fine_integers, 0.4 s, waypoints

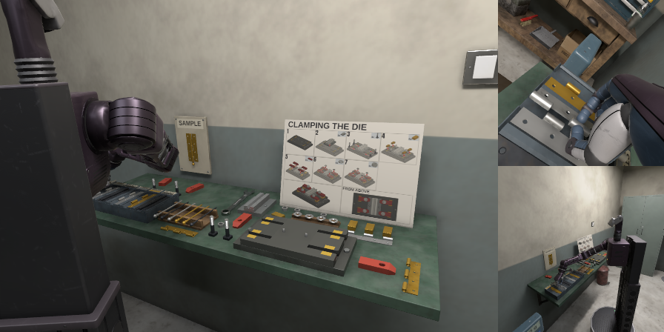R 550 164 60, -5 10 -99, 50 87 6, 0, tips 15 29 91, 16 46 91, 6 37 52, -9 36 47, -18 35 42. Base. Camera -598 -399 469, 96 -1 -29, -2 -100 -5
55013,16410,5970,-7828,-29576,-1318,2,1514,2885,9054,1569,4552,9127,578,3743,5240,-865,3578,4659,-1825,3489,4246,0,0,0

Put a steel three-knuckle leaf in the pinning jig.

55089,16431,5758,-7357,-29308,-1620,46,1552,3321,8897,1688,4001,8756,575,3745,5232,-876,3600,4629,-1789,3489,4247,-3,-14,1
